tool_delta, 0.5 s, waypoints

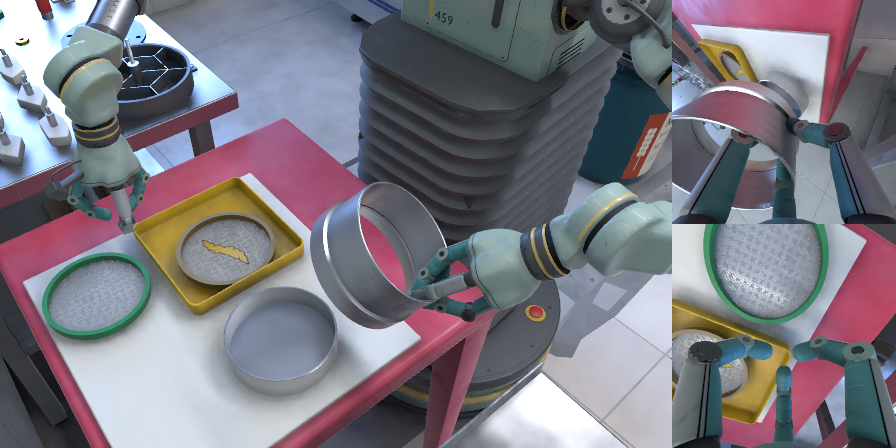R -336 672 664, -4 100 -9, -53 5 85, 25, tips 0 -23 132, 17 10 132, -17 10 132. L 104 605 466, -74 66 17, 58 74 -33, 0, tips 0 10 144, 5 -2 145, -5 -1 145. Base. Camera 1457, 0 72 70, 100 0 0

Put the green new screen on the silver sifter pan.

R565508530499514509501t500501500i502501501m498501501 L500500499500500500547t500471479i464521459m537520459 B500500500
